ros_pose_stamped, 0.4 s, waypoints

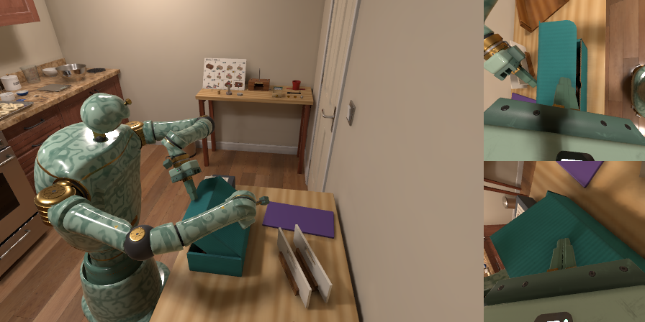R 617 -52 147, -19 61 -76, 64 -51 -57, 0. L 460 -51 213, 43 -49 -76, -81 17 -56, 0. Base. Camera 750 -792 842, -13 84 -53, 99 15 -1
right_pose: {position: {x: 0.6165, y: -0.0519, z: 0.1471}, orientation: {x: -0.868, y: -0.359, z: -0.030, w: 0.342}}
right_gripper: {position: 0.0000}
left_pose: {position: {x: 0.4597, y: -0.0506, z: 0.2132}, orientation: {x: -0.543, y: 0.764, z: -0.346, w: 0.033}}
left_gripper: {position: 0.0000}
base: {forward: 0.0000, left: 0.0000, turn_left: 0.000}

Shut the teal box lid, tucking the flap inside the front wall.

right_pose: {position: {x: 0.6099, y: -0.0516, z: 0.1404}, orientation: {x: -0.868, y: -0.365, z: -0.045, w: 0.335}}
right_gripper: {position: 0.0047}
left_pose: {position: {x: 0.4572, y: -0.0511, z: 0.1932}, orientation: {x: -0.540, y: 0.767, z: -0.344, w: 0.031}}
base: {forward: -0.0002, left: -0.0004, turn_left: 0.000}
